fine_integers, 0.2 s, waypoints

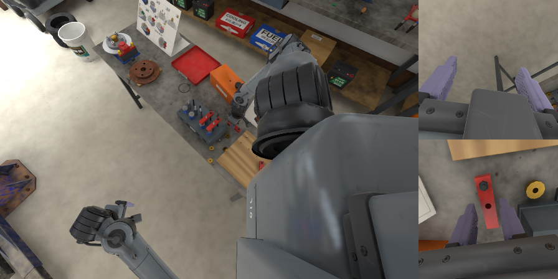R 56 -563 40, 0 0 -100, 60 80 0, 36. L 463 -8 302, 0 0 -100, 0 -100 0, 94. Base. Head -85 68. Camera 165 -57 1021, 3 -37 -93, -100 -9 0
5607,-56266,4037,-9952,-29736,-35,3618,46306,-793,30161,31414,0,0,9400,0,0,0,-14838,11860

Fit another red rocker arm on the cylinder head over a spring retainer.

5551,-56318,2160,-10040,-29718,-23,3618,46306,-753,30165,31417,1,-1,9400,-18,-6,0,-14834,11860
